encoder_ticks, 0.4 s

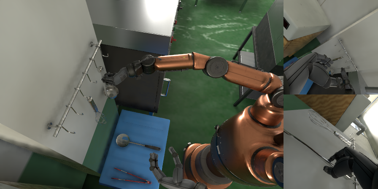R joints 5 74 30 31 -137 -18 9, 838 -71 1472, 97 -9 -23, 12 99 12, 4, tips 12 28 103, 13 54 105, 6 37 54, -8 28 75. L joints 96 5 79 108 71 36 9, 520 252 1652, 48 -87 9, -76 -37 53, 46, tips 12 -10 104, 18 -68 105, 3 -68 105, -11 -69 102. Torso joints 494. Camera 551 364 2175, 12 -48 -87, -97 -23 0
2107,2895,2384,2403,494,1842,2150,4,12,28,103,13,54,105,6,37,54,-8,28,75,3144,2106,2951,3282,2860,2457,2154,46,12,-10,104,18,-68,105,3,-68,105,-11,-69,102,494

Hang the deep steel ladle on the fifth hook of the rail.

2240,2830,2599,2666,538,1987,1943,20,12,17,104,13,62,105,6,37,62,-8,32,58,3150,2100,2953,3284,2867,2461,2151,46,13,-10,104,18,-69,105,3,-68,105,-11,-69,102,494
